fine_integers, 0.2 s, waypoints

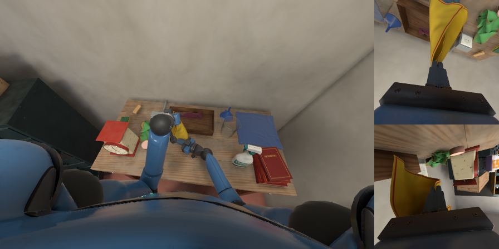R 470 124 126, 42 89 -18, -91 43 0, 2. L 484 124 364, 70 0 -71, -12 99 -12, 2. Base. Camera 101 8 879, 55 7 -83, 12 -99 0
46989,12418,12639,-9755,15403,8193,195,48368,12422,36355,-1983,23553,-859,225,0,0,0

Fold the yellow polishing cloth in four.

46994,12425,12637,-9754,15405,8195,0,48369,12425,36359,-1995,23551,-863,0,0,2,0
